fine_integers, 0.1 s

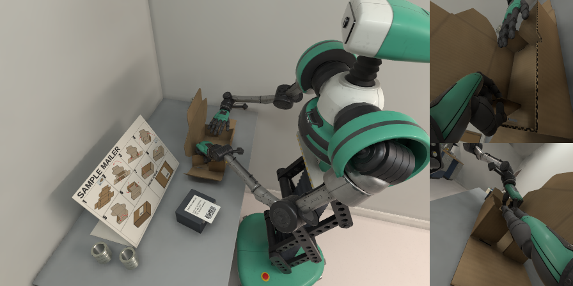R 361 -356 19, 13 53 -84, 23 81 55, 30, tips 55 104 75, 26 143 97, 5 153 102, -18 145 97, -40 123 85. L 441 -161 46, 33 -10 -94, -35 91 -22, 0, tips 15 -38 104, 19 -52 108, 7 -45 62, -10 -43 56, -22 -41 51. Base. Camera 370 601 878, 2 -72 -69, -100 -4 2
36074,-35563,1890,3978,29253,8718,2957,5457,10362,7523,2634,14312,9708,459,15327,10170,-1757,14485,9710,-4010,12273,8545,44077,-16087,4631,-5598,27687,-2351,0,1496,-3793,10407,1912,-5155,10820,665,-4527,6183,-997,-4337,5571,-2193,-4141,5087,0,0,0

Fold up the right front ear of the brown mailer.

36153,-35465,1040,4119,29506,8580,3429,5545,9866,8098,2677,14306,9744,410,15313,10206,-1749,14511,9710,-4008,12271,8548,44071,-15922,3420,-5620,27790,-2181,0,2003,-5479,9501,2339,-3437,9417,662,-4465,6248,-1027,-4276,5596,-2159,-4140,5080,-4,-13,-1
